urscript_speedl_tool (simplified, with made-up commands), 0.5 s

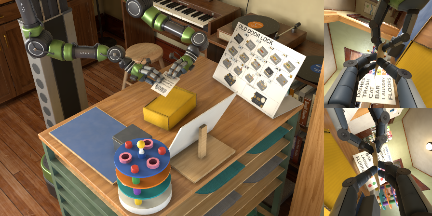R -46 975 1496, 80 0 -60, -16 -97 -20, 0, tips 0 -9 145, 12 5 147, -12 5 147. L 5 972 1519, -53 0 -85, -22 97 14, 0, tips 0 5 145, 12 -8 146, -12 -8 146. Base. Camera 1160, -2 60 80, 100 4 0

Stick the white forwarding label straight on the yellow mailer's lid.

right: speedl(in_tool([0.001, 0.012, 0.000, 0.00, 0.00, 0.00]), a=5)
right: rq_move(218)
right: set_thumb([0.000, -0.023, 0.002])
right: set_index([0.000, 0.023, 0.000])
right: set_middle([0.000, 0.025, 0.000])
left: speedl(in_tool([0.000, 0.000, 0.000, 0.00, 0.00, 0.00]), a=5)
left: rq_move(255)
left: set_thumb([0.000, 0.000, 0.000])
left: set_index([0.000, 0.000, 0.000])
left: set_middle([0.000, 0.000, 0.000])
set_base([0.000, 0.000, 0.000])
